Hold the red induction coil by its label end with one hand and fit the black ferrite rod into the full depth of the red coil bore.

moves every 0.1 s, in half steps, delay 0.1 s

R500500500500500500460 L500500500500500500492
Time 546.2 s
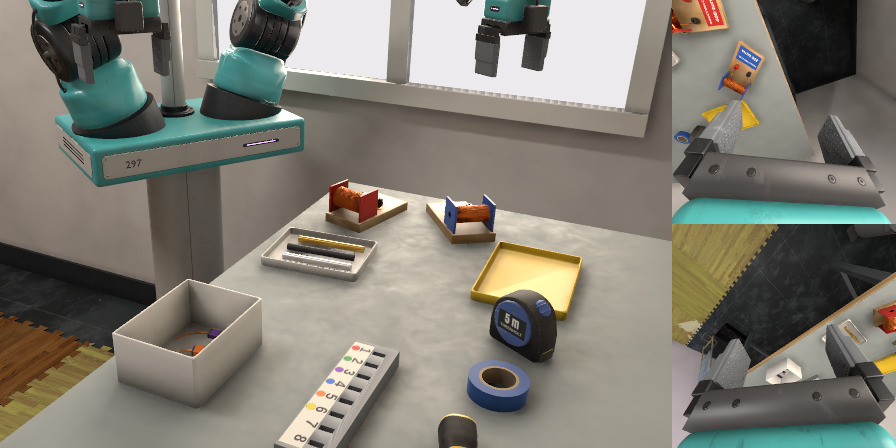C524 R429552492500600499583500556094 L570555528499600500583501556094

R517506496500498500460 L483508497497508498500
R545518488500494500460 L455522493493522496500
R571528481500488500460 L431532490490538494500
R591534475500480500460 L419540487484552492500
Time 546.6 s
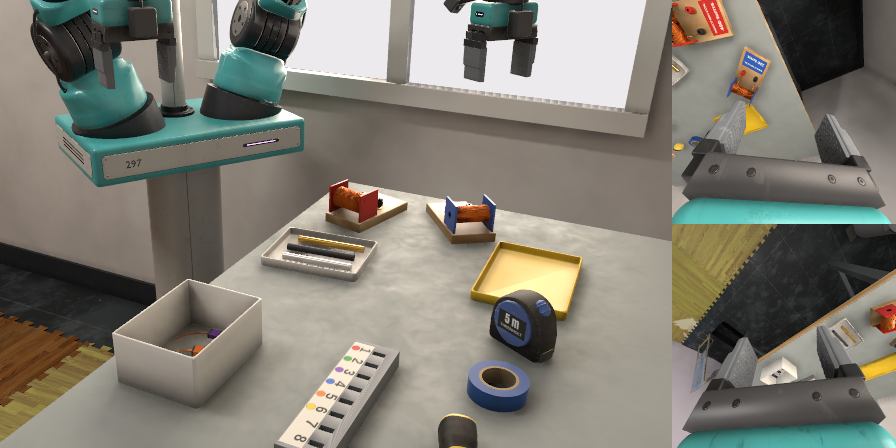C524 R435555490500600500581500559070 L563558527501600496589501547086

R602538472500476500467 L415542484480560494500
R610542472500474500500 L415544484479564496500
R610544472500472500500 L419544487477564500500
R608546471500468500500 L420548488477566502500
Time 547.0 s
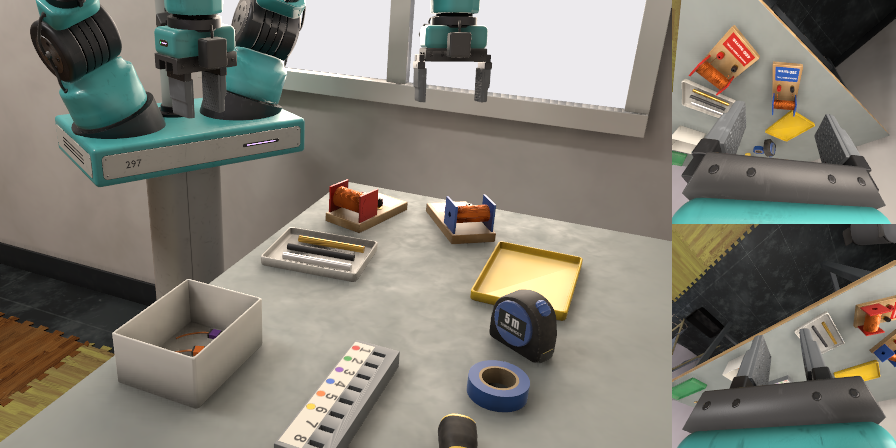C524 R458564484500600500568500573034 L545568524500598481600500503086

R602546472498470499500 L425552488478564505500
R597548474499472497500 L432556488479560508500
R596552475501472498500 L440562491480556509500
R594560474500474500500 L452572494485550509500
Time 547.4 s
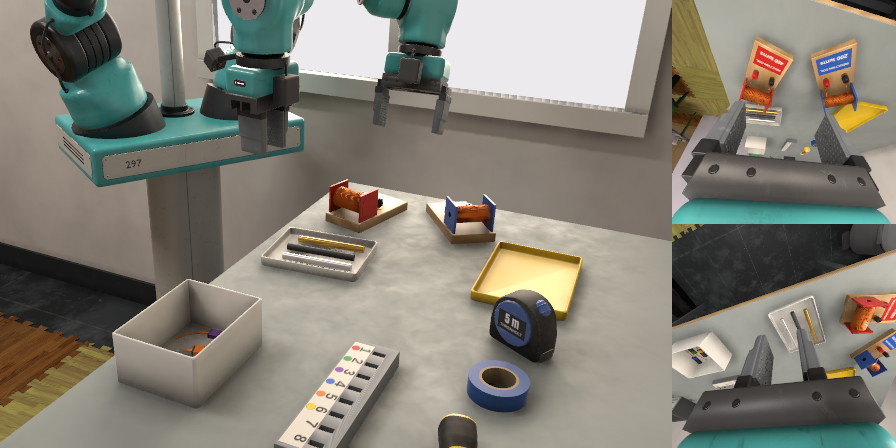C524 R480574478500600500551500586032 L529579522485593468590500457086

R589570475498476499500 L467578496487540509500
R568580482498478499500 L483570497494524506500
R543578487498484499500 L496550500498512503500
R519570493500492500500 L500524500
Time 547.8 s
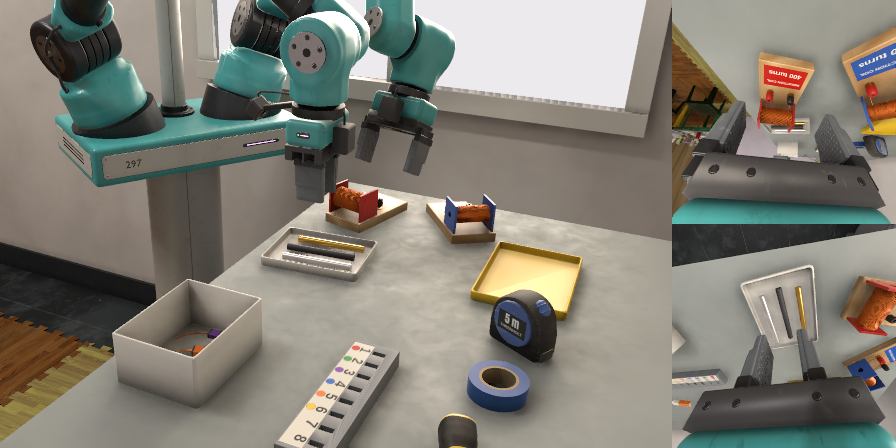C524 R497590474500600500535500594032 L523595521472590467577500436086

R504548498 L500504500
R500524500498498499500
hold
hold
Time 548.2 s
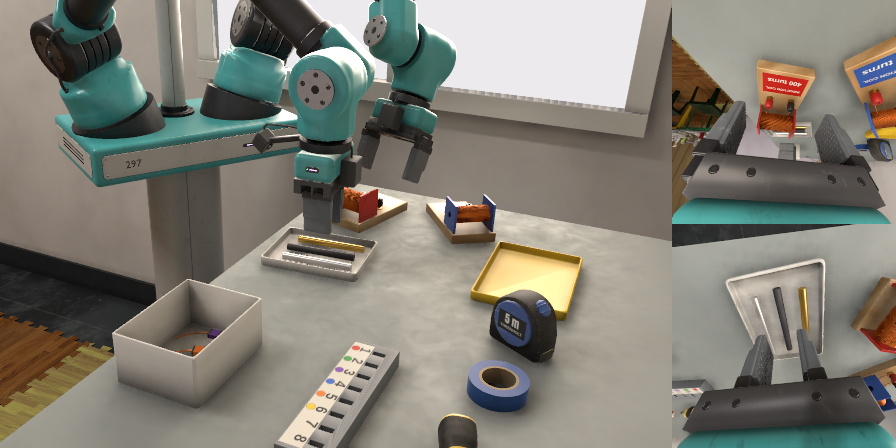C524 R498598474500600500532500595032 L523596521472590467576500435086

hold
R497518501500500500488 L499514502
R497534501 L497528505
R498544499 L497538505500498500500
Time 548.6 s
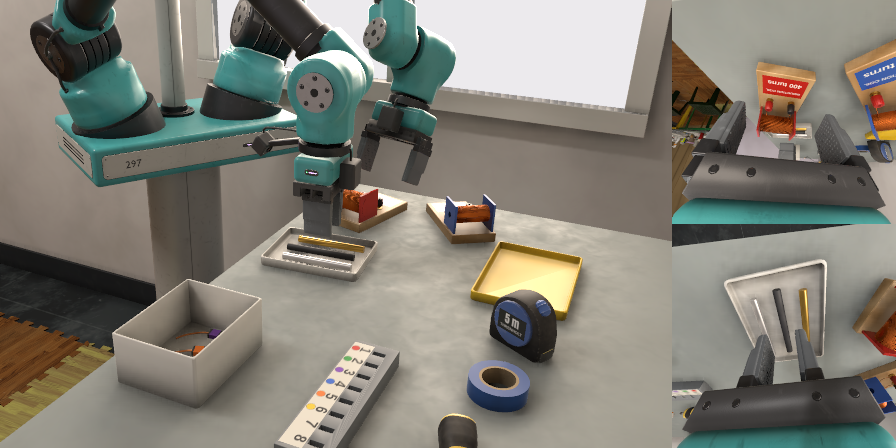C524 R498601474500600500532500595024 L523598521472590467576500435086

R500542500 L498540506
R500534500 L501538503
R500520500 L500532500
R498510499 L500522500
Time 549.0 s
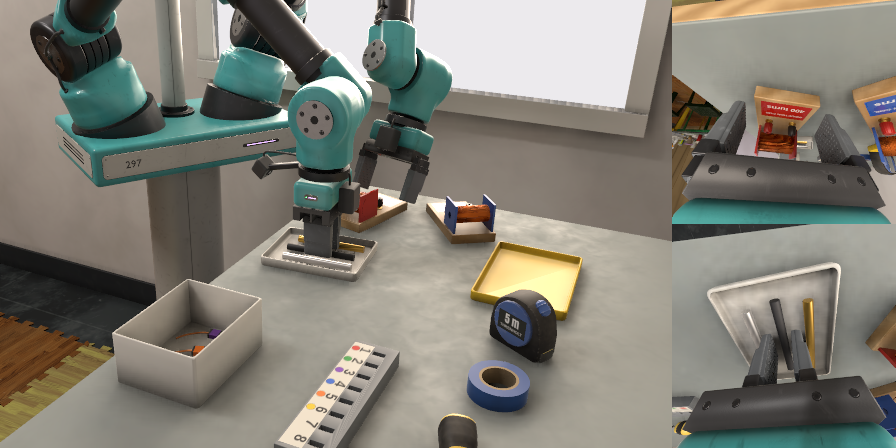C524 R498609474500600500532500595020 L522606522472590466577500436086

L499514502
R500500500 L500506500
hold
L500500500
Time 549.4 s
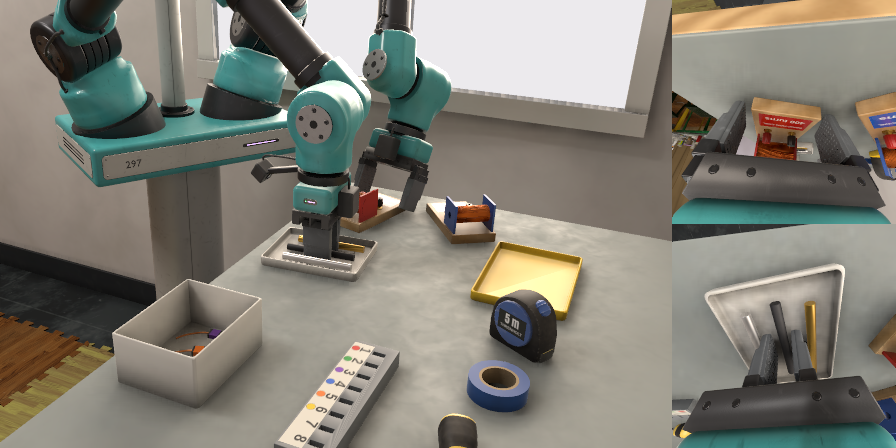C524 R498610473500600500532500595020 L522609522472590466577500436086

R500500500500500500480 L500500500500500500470
hold
hold
L500502500
hold
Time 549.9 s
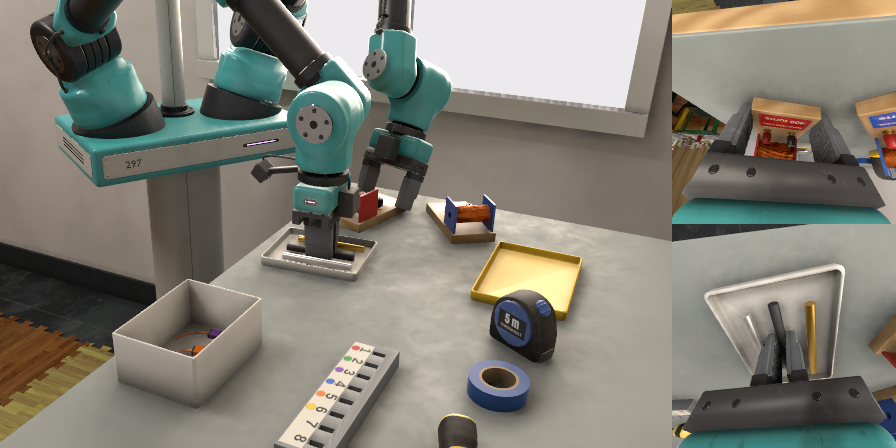C524 R498610473500600500532500595009 L522609522472590466577500436070

hold
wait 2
L500486500
R500498500 L500470500
R500482500 L499452497500498500500
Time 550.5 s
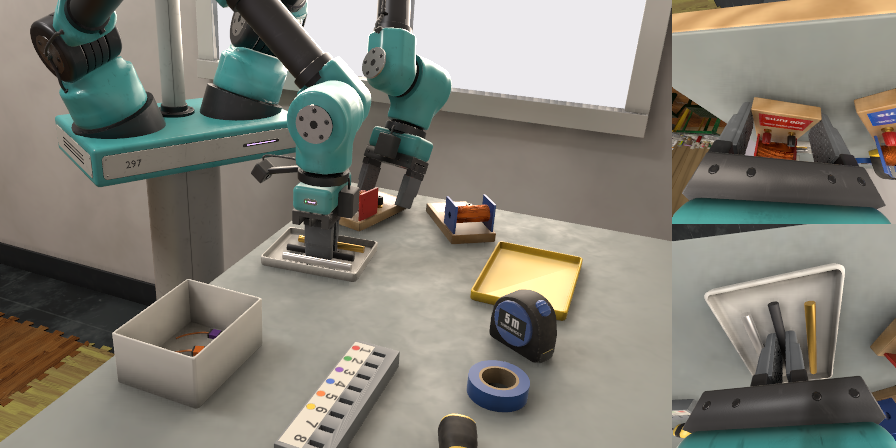C524 R498610473500600500532500595009 L522607522472590467577500436070

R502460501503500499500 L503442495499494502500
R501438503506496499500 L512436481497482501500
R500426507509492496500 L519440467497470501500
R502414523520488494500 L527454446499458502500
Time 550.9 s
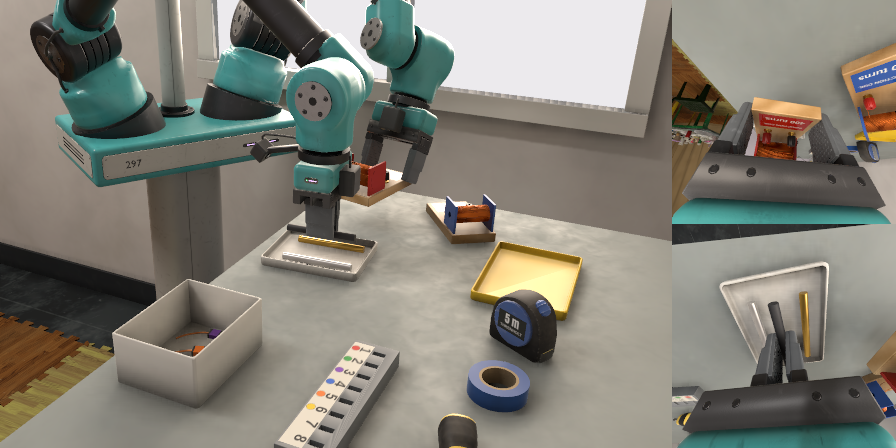C524 R498600474501600502530498595009 L524595519476590464583500444070

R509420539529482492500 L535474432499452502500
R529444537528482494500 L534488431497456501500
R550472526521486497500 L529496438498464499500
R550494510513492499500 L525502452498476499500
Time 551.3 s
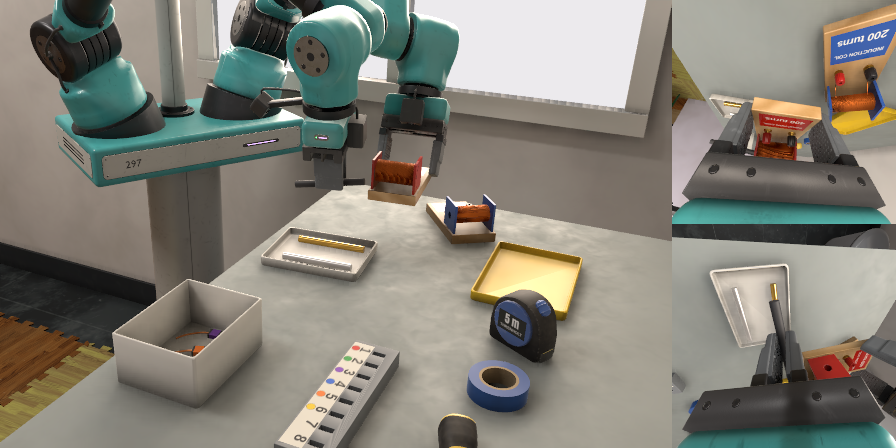C524 R502585481504598520518480596009 L531591506488590458596501474070

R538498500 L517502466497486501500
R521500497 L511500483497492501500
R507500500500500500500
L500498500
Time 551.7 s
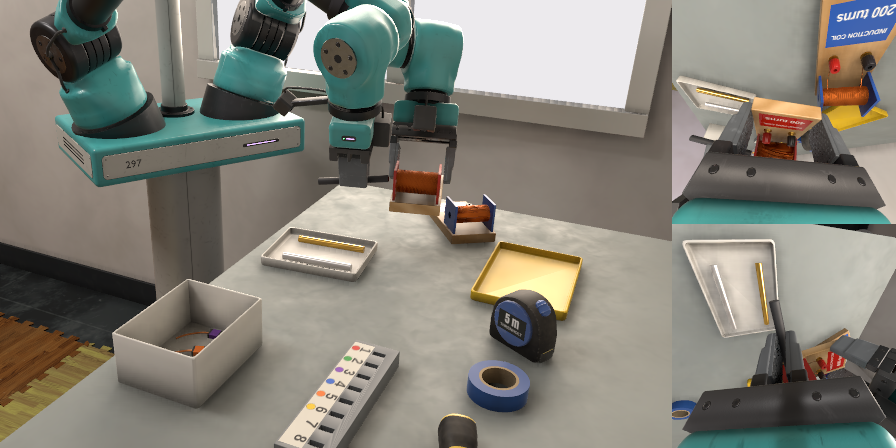C524 R509585481504597524516476596009 L534591500493590457599500484070

hold
hold
R499500502502498508500
R498498503503496518500
R501500503503496518500
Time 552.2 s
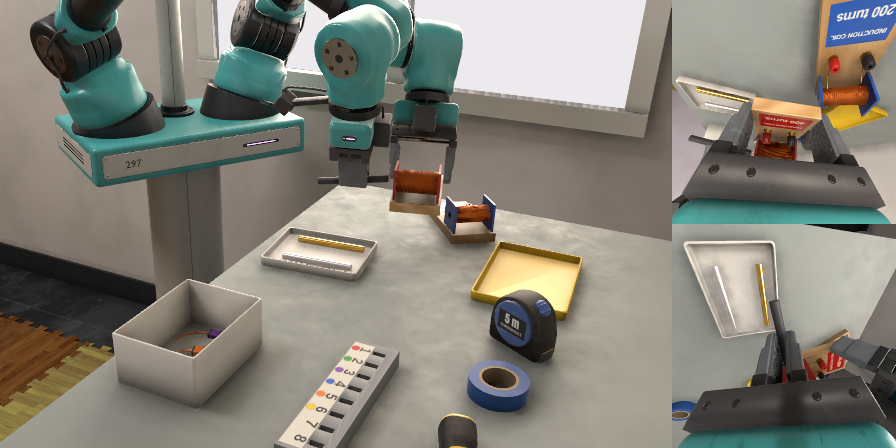C524 R509584481502597524516476596009 L534591499493590457599500484070

R500498500502496515500
R500500500503498511500
hold
hold
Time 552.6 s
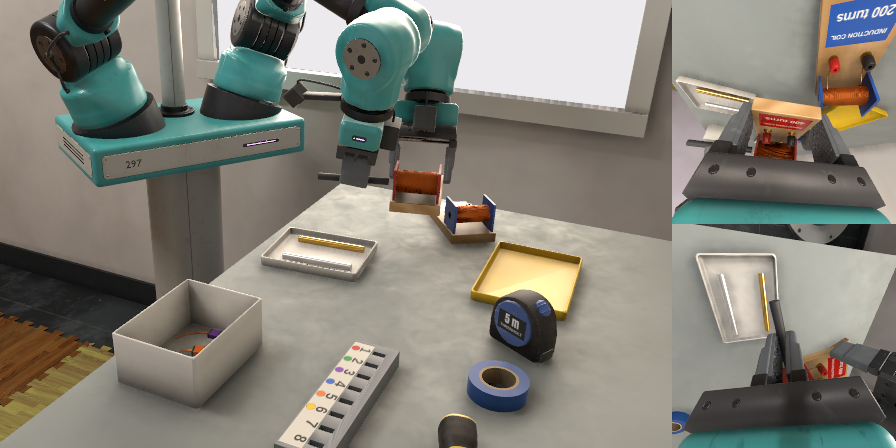C524 R509584482490596526517476596009 L534591500493590457599500484070

hold
R504500505
R508498510
R509498508
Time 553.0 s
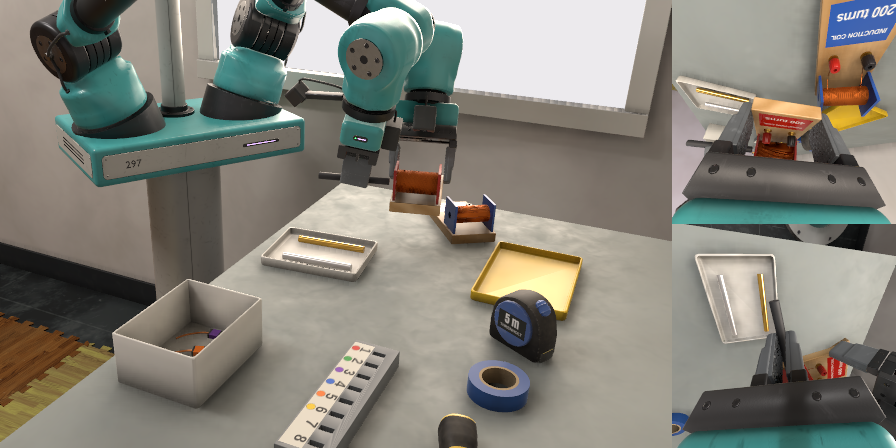C524 R509584482490596526517476596009 L534591500492590457599500484070

R508500503
R507500500
R508500498
R508500498
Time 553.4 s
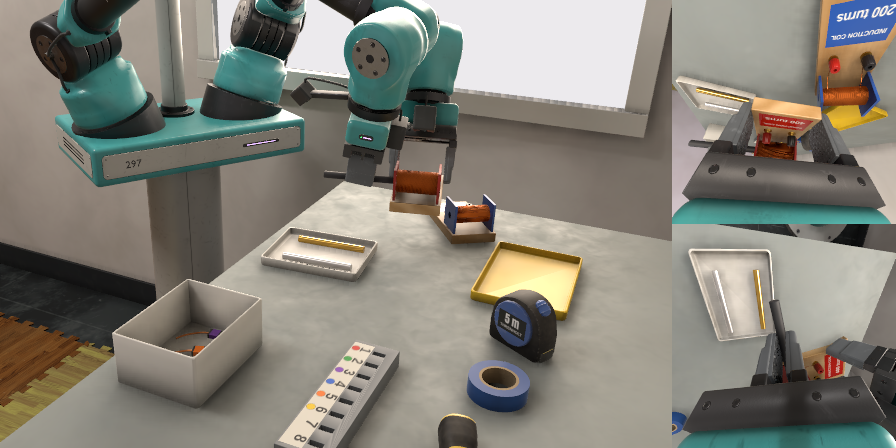C524 R511584483490596526517476596009 L534591500493590457599500484070

R507500500
R506498499
R506500499 L500498500497500501500
hold
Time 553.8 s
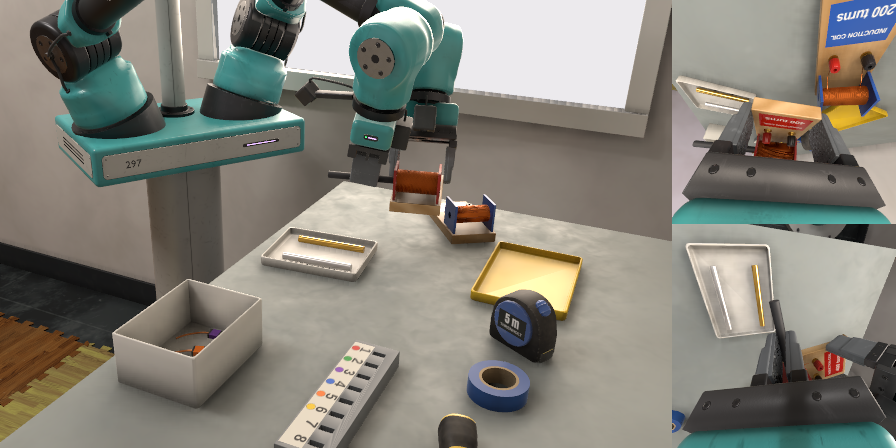C524 R512584483490596526517476596009 L534591499492590457599500483070

R503500499
hold
hold
R506500499
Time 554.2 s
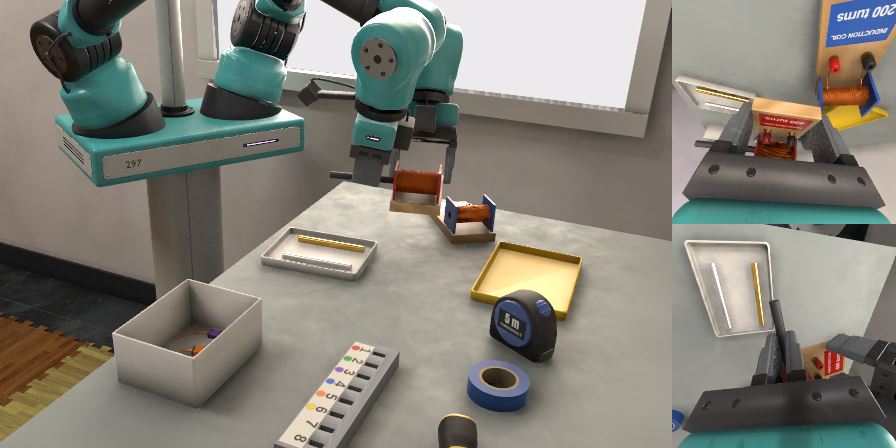C524 R513584483490596526517476596009 L534591500492590457599500484070

R514500497
R515500498
R513500499
L500498500
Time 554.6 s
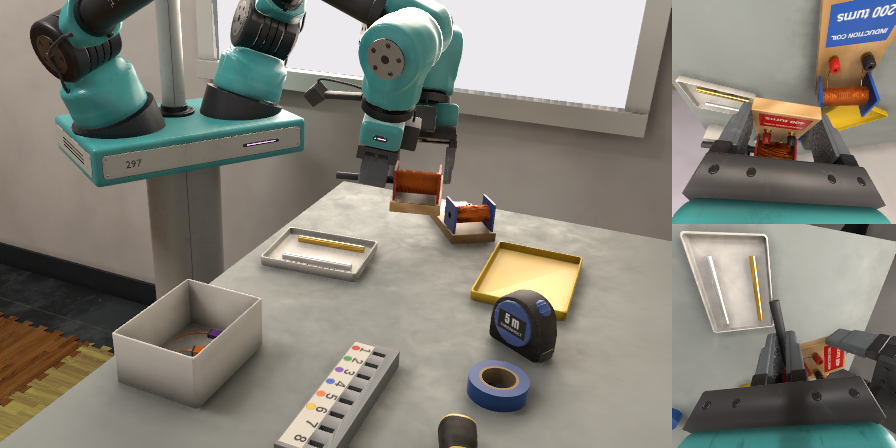C524 R515584482490596526517476596009 L534591500492590456599500484070

R503500499500500500510
R500500500500500500508
R500500500
hold
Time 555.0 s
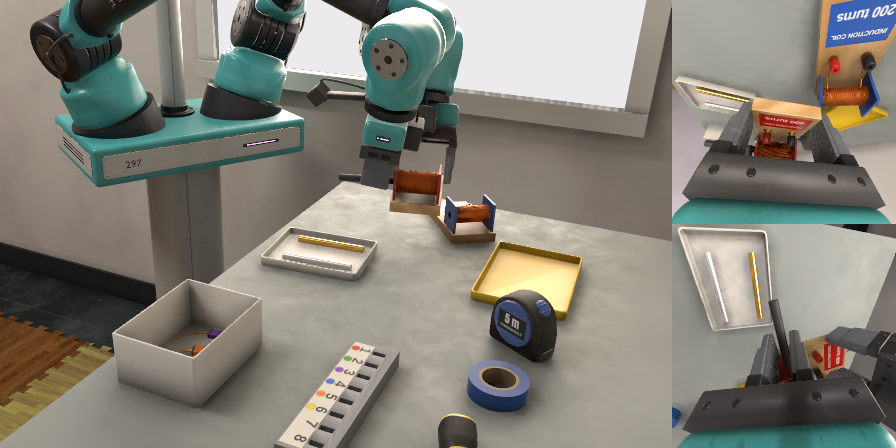C524 R516584482490596526517476596017 L534591500492590457599500483070

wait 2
R487502501499502494500
R476502504497504489500
R471500505498504485500
R471502508497504482500
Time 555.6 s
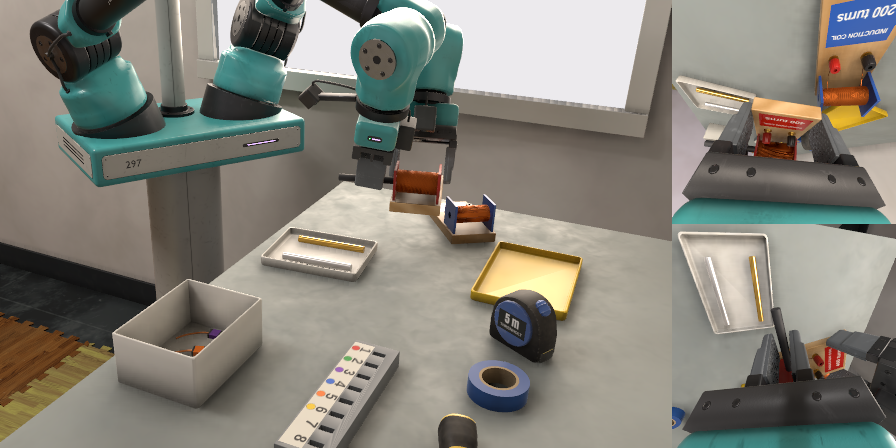C524 R513584482494597525517476596017 L534591499492590457599500483070

R473500505497502486500
R482500503498502492500
R490500501
hold
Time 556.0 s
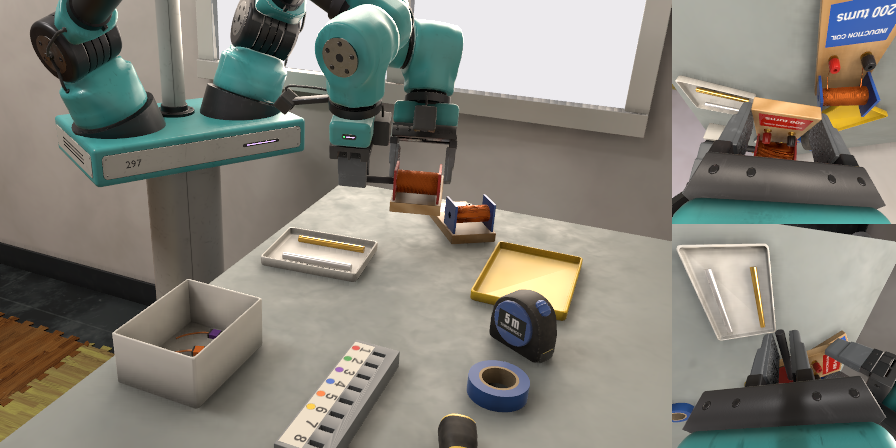C524 R508585484504597524517476596017 L534591500492590457599500484070

hold
R500500500500500500483
hold
hold
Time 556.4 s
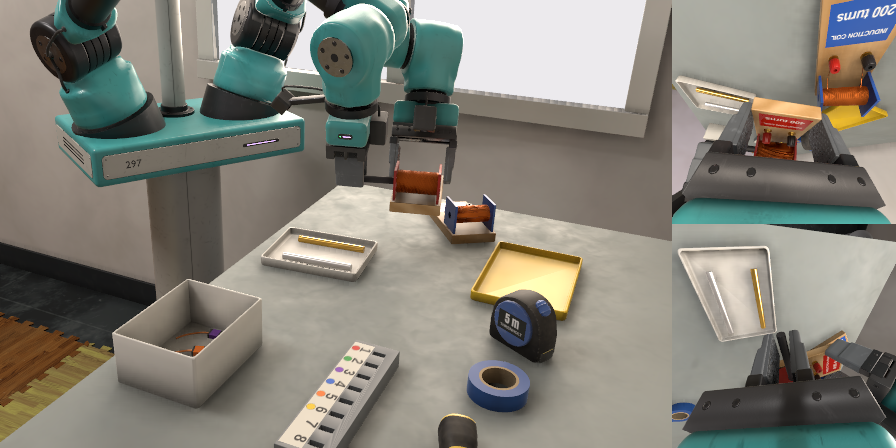C524 R508585483505597524517476596012 L534591500492590457599500483070

hold
hold
hold
R510500499
R521500497
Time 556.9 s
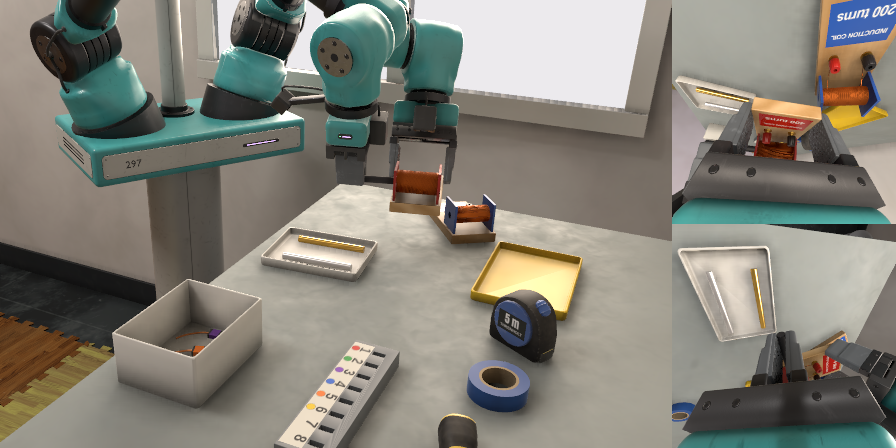C524 R508585483505597524517476596009 L534591499492590457599500484070

R529500495
R536500495
R540502497
R542500498
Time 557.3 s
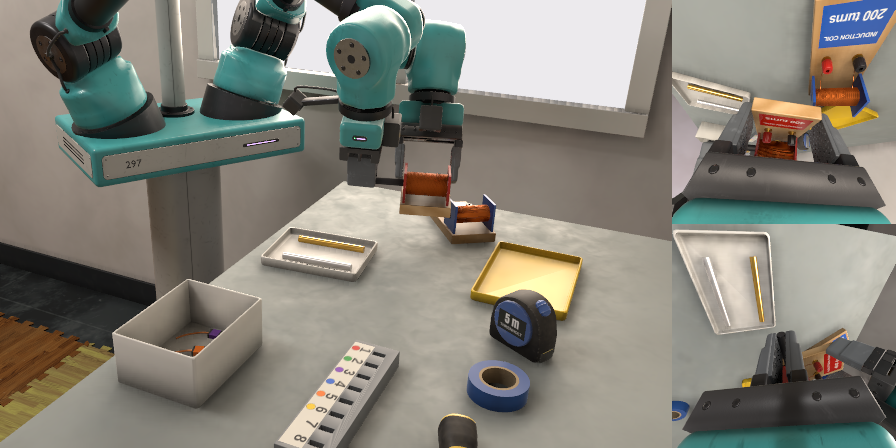C524 R512585482502597524514476596009 L537591500494590456599500488070

R540500499
R534500502
R514500500 L494504498502502501500
hold
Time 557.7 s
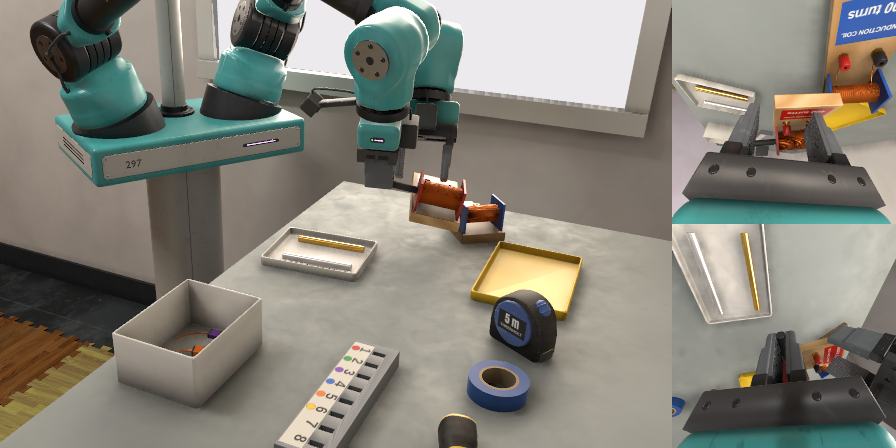C524 R518585482503597524516476596008 L535590499493590456599500484057

R504498500 L497506501
hold
R500500500500500500500 L500500500500500500500
hold
hold
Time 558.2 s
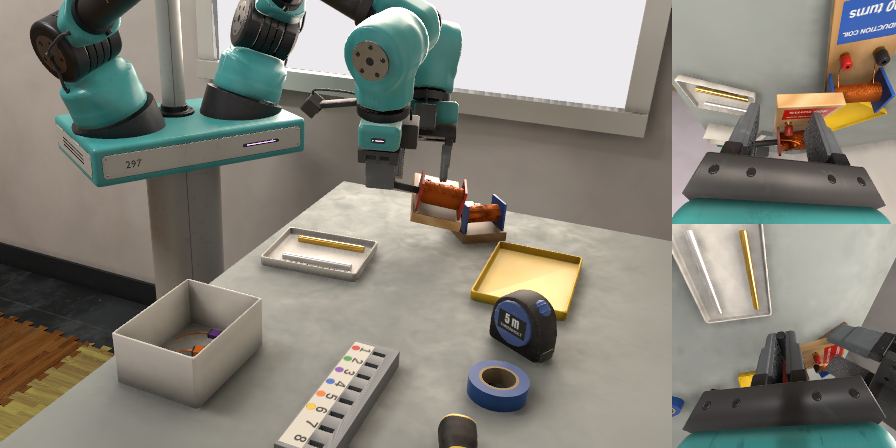C524 R518585482503597524516476596008 L534590499494590457599499483056

hold
hold
L503494499503498502530
L506486499507498507500
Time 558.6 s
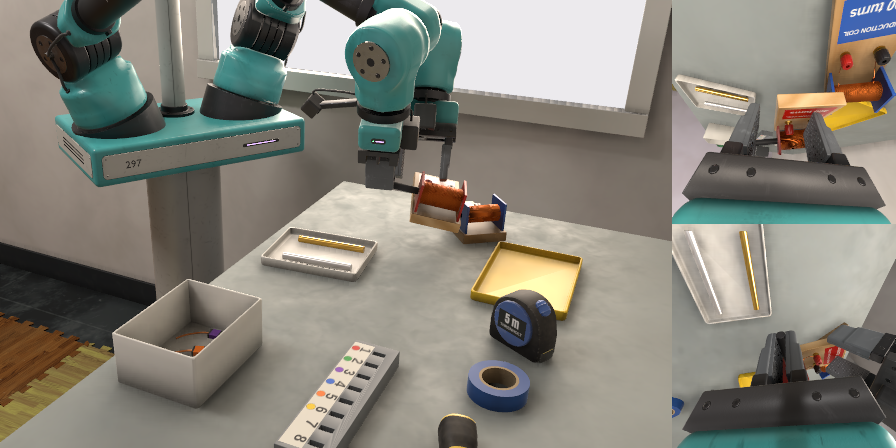C524 R518585482503597524516476596008 L535590499493590457599499484056

L513484499511496512500
L519490500515494514500
L522494502514496516500
L522498502512496515500
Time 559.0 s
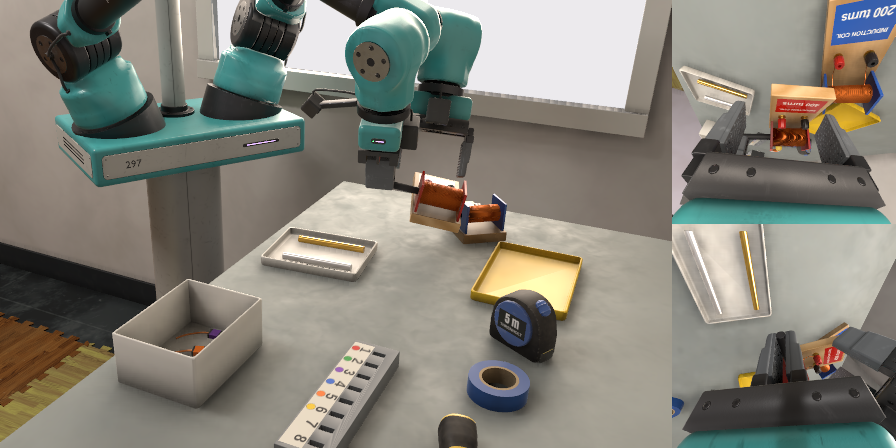C524 R518585482503597524516476596008 L538587499486593465599510487086

L521500501510496511500
L518502502507498507500
L512500500
L503500499502500501500
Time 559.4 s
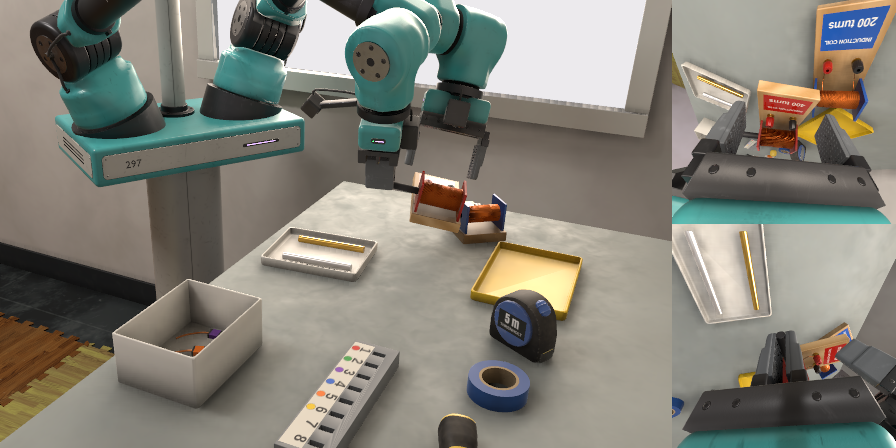C524 R518585482503597524516476596008 L542587500480593470598518490086

L500500500
hold
L500502500
L497510501
L496518502
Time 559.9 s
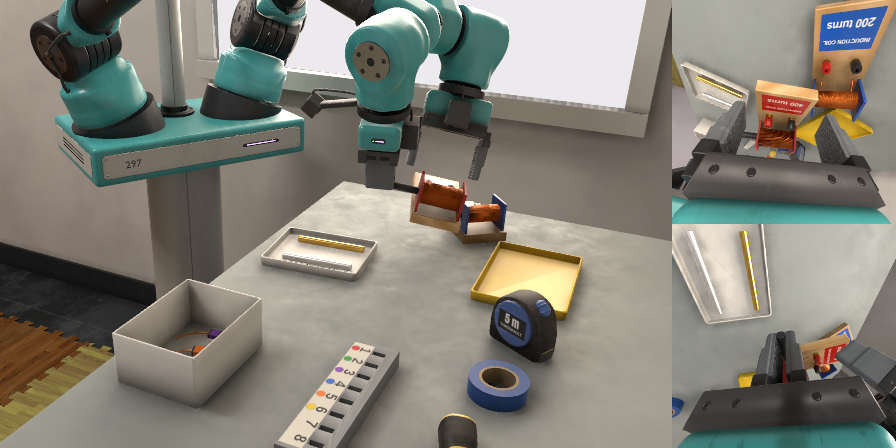C524 R518585482503597524516476596008 L542588499480593471598518490086

L496522502
L496522502499500502500
L496518502
L499512502
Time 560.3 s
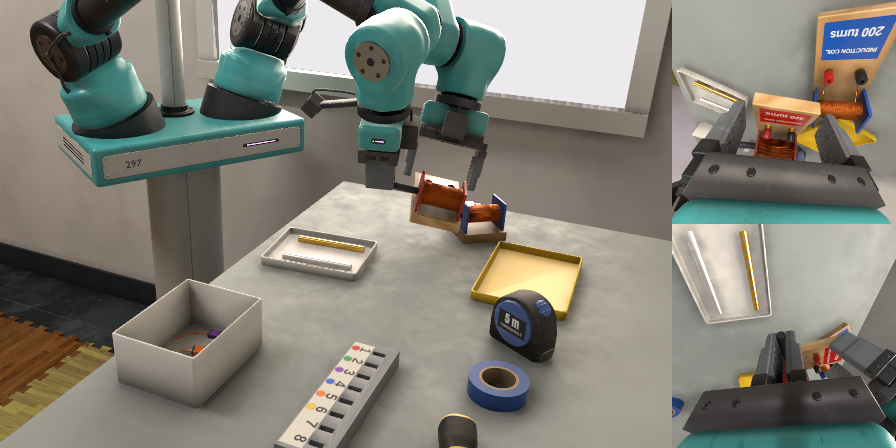C524 R518585482503597524516476596008 L541592500479593470598519490086

hold
hold
L500500500498500499471
hold
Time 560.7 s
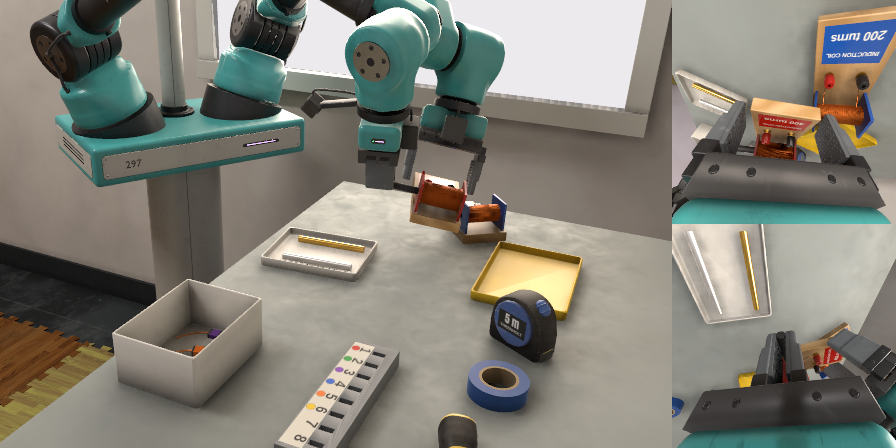C524 R518585482503597524516476596008 L541593500479593470598519490086

hold
hold
hold
hold
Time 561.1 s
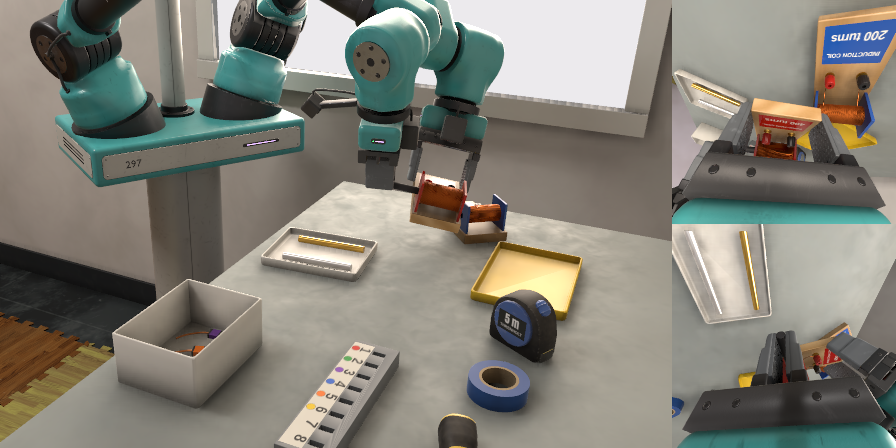C524 R518585482503597524516476596008 L541593500480593470598518490070

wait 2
R503498499
R506500499 L497498501
R510500499 L494498501
R511500497 L492498502500500500500
R513502499 L492498502
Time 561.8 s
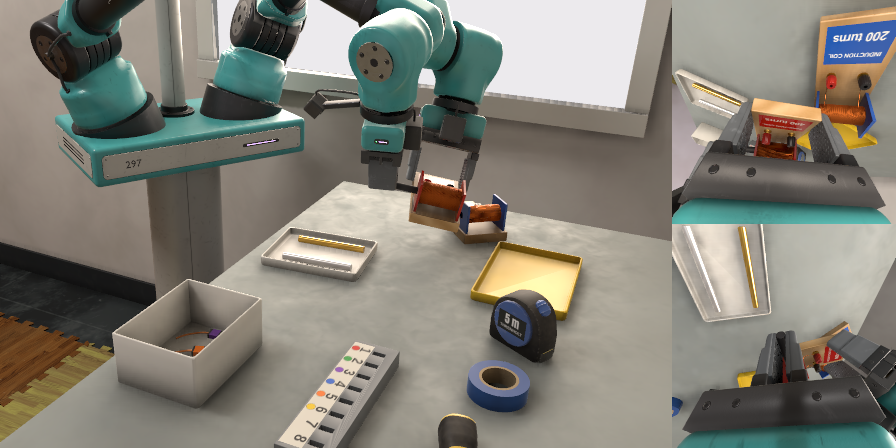C524 R519585482503597524516476596008 L540593500480593469598518490070

R513502499 L490498501
R499500502500502500500 L500500500500502500500
hold
hold
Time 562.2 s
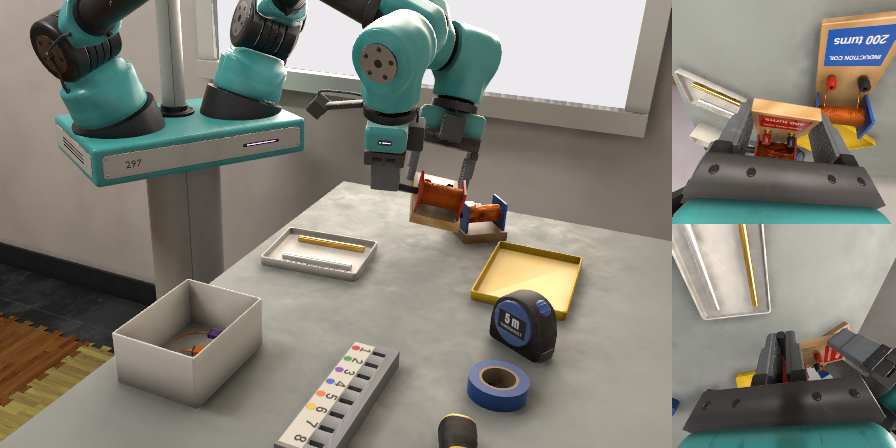C524 R519586482502597524515475596008 L540593500480593470598518491070

L498500499
hold
R500498500
R500498500499502497511 L498498499500502500500
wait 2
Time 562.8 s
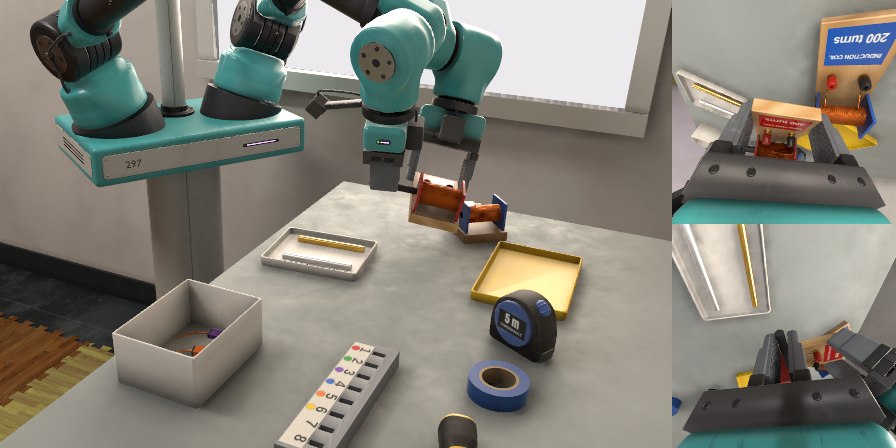C524 R519585482503597524516476596017 L540593500480593470598518490070

hold
R497500501499500502500
R485500502501498506500 L497496501
R472498504502496508500 L494496501
